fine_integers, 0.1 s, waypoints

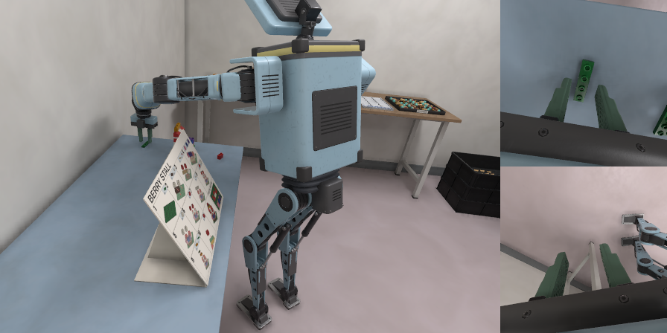R 426 -314 183, 1 0 -100, -99 -11 -1, 44. L 596 413 28, 0 0 -100, -72 -70 0, 33. Base. Camera -782 910 681, 67 -57 -47, -61 -79 9
42580,-31370,18340,-23410,20868,-125,4366,59617,41269,2840,-28941,12186,19,3335,0,0,0

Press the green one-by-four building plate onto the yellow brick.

42644,-31313,18356,-23410,20869,-122,4366,59716,41264,1740,-28937,12168,11,3335,-28,31,5
